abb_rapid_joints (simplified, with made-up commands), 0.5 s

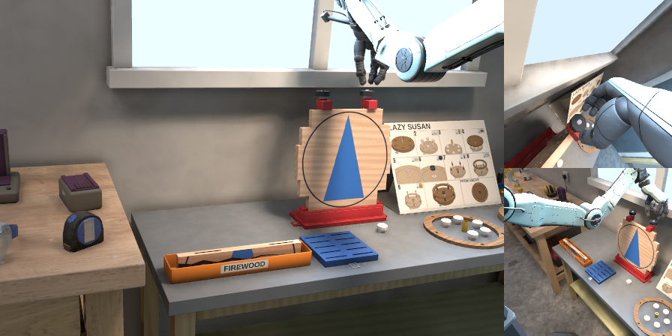R joints 16 54 66 -38 -109 57, 719 -300 423, -9 2 -100, -2 -100 -2, 38, tips 14 27 148, 32 85 150, 8 84 150, -13 52 68. Torso joints 733. Base. Camera -282 992 638, 72 -62 -31, -64 -77 6
MoveAbsJ [15.9,54.1,65.6,-38.1,-109.3,56.8], v10, fine, tool0;
g_MoveTo 38.4;
Set_thumb [13.5,27.0,148.0];
Set_index [31.9,84.7,149.8];
Set_middle [8.0,84.3,149.6];
Set_ring [-13.3,51.8,67.8];
Set_torso [733.2];
Set_base [0.0,0.0,0.0];

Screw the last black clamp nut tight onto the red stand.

MoveAbsJ [16.1,41.8,90.9,-34.5,-107.8,37.4], v300, fine, tool0;
g_MoveTo 70.1;
Set_thumb [18.8,11.7,148.1];
Set_index [30.9,100.2,149.8];
Set_middle [8.0,100.1,149.6];
Set_ring [-13.2,48.8,78.9];
